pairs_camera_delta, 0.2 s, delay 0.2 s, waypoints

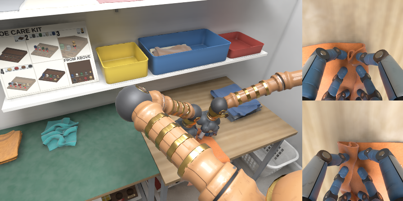R 303 188 1172, -10 58 81, -44 70 -56, 37, tips 0 -24 179, 32 0 179, 0 32 179, -30 1 182. L 168 219 1131, -10 58 81, -89 -41 19, 38, tips 0 25 179, 32 0 179, 0 -32 179, -25 0 179. Base. Camera 920, 1 -77 -64

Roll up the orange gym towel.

R: position x=+0 y=-1 z=+2 grip=-1 thumb thumb_x=+0 thumb_y=+0 thumb_z=+1 index index_x=+0 index_y=+0 index_z=+0 middle middle_x=+0 middle_y=+0 middle_z=+0 ring ring_x=+0 ring_y=+0 ring_z=+0 | L: position x=+1 y=+1 z=+0 grip=-2 index index_x=+0 index_y=+0 index_z=+0 middle middle_x=+0 middle_y=+0 middle_z=+0 ring ring_x=+0 ring_y=+0 ring_z=+0 | base forward=+0 left=+0 turn_left=+0.0
